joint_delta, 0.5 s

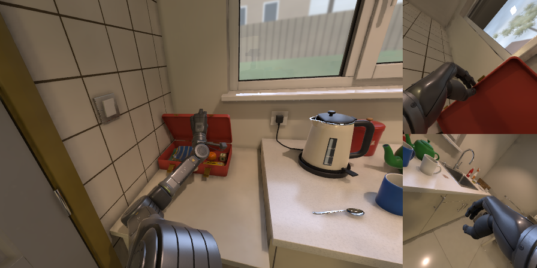R joints 94 40 -82 131 33 -88 83, 485 -80 1023, 42 5 -91, 90 10 42, 20, tips 15 29 124, 23 64 125, 6 65 125, -10 40 66, -21 39 60. L joints -28 50 59 88 -76 -38 114, 236 861 1111, 29 96 -2, -1 -2 -100, 3, tips 15 -36 125, 23 -54 125, 7 -54 125, -10 -43 56, -22 -42 51. Torso joints 244. Base. Head 76 23. Camera 57 94 1367, 19 89 -41, 97 -24 -8

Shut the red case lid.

R500500500500500500500499t500500500i500500500m500500500r500500500l500500500 L498488495508472487521497t502483494i499505498m500502499r500501500l501501501
